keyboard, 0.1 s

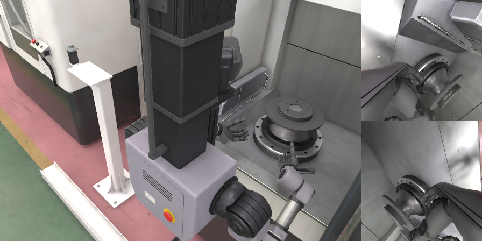R 506 919 946, 19 -25 95, 25 95 20, 73, tips 15 3 125, 25 91 126, 5 91 126, -15 91 122, -37 90 109. L 327 925 1127, 94 -27 20, -23 -95 -22, 72, tips 15 -3 124, 24 -90 126, 5 -90 125, -15 -90 122, -37 -90 109. Base. Camera 1977, 1 62 78, 100 -2 0

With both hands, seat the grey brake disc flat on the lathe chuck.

R> a9 s9 L> a8 s9 x1
